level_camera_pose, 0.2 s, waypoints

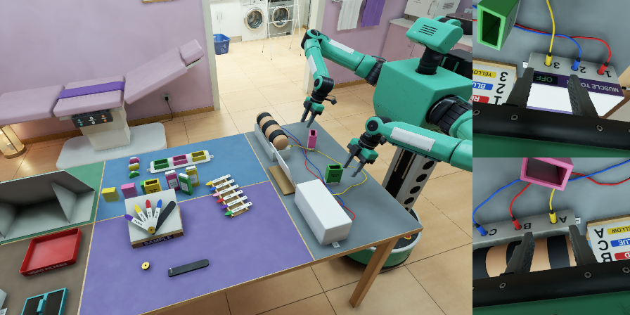R 323 737 1170, -33 94 -10, 27 -1 -96, 47. L 426 738 799, -33 94 -9, 27 0 -96, 47. Base. Camera 1732, -3 63 78, 100 5 0
R581684542467594490527499404047 L607685450467594491527500404047 B500500500

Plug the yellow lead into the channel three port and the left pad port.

R585677544468594490527499404050 L611677451467594490527500404050
